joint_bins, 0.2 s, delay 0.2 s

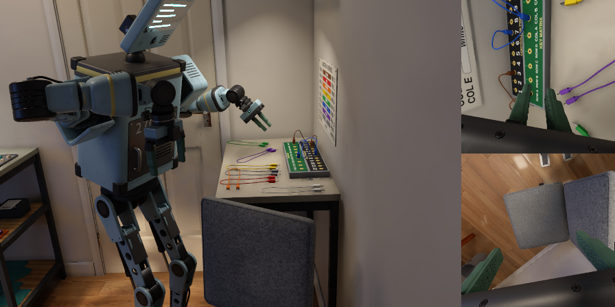R joints 133 58 -112 122 -74 85 -119, 377 -264 247, 0 0 -100, 1 100 0, 110. L joints -40 39 58 136 53 -66 103, 271 550 140, 64 20 -74, -73 -13 -67, 22. Torso joints 498. Base. Camera 1125 -1091 637, -51 80 -32, 85 52 -6

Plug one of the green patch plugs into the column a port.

128 128 128 128 128 128 128 255 130 110 145 112 155 124 144 50 128 128 128 128
